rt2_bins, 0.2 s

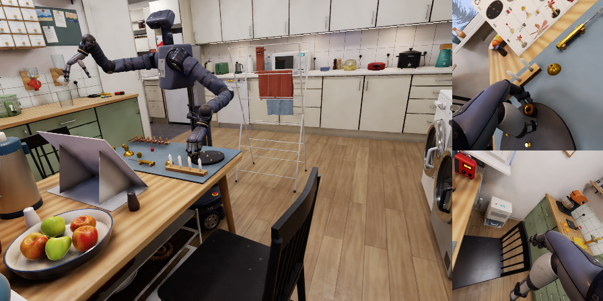R 607 -61 1187, 0 0 -100, 100 0 0, 96, tips 15 -12 123, 21 106 124, 4 106 125, -13 107 122, -28 104 102. L 225 618 799, -1 -1 -100, -91 -42 1, 32, tips 15 -23 124, 24 -70 125, 6 -70 125, -10 -40 65, -22 -39 58. Base. Camera 719 1753 1270, -48 -80 -35, -84 53 -7

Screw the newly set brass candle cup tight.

0 128 128 128 128 128 128 0 128 128 128 128 128 128 128 128 128 128 128 128 128 128 128 128 128 128 128 127 203 170 128 128 128 128 128 128 128 128 128 128 128 129 128 128 128 128 128 128
